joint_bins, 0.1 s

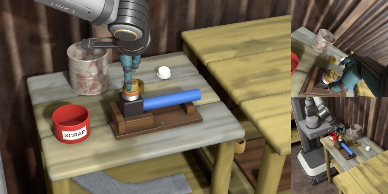R joints 11 12 5 107 42 55 -92, 470 59 132, 0 0 -100, 46 89 0, 37, tips 12 6 105, 13 74 106, 5 36 63. Torso joints 340. Base. Camera 214 -709 666, 29 76 -59, 94 -35 1

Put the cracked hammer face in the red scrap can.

128 129 128 129 129 127 127 90 128 134 128 128 125 128 128 128 127 128 128 128 128
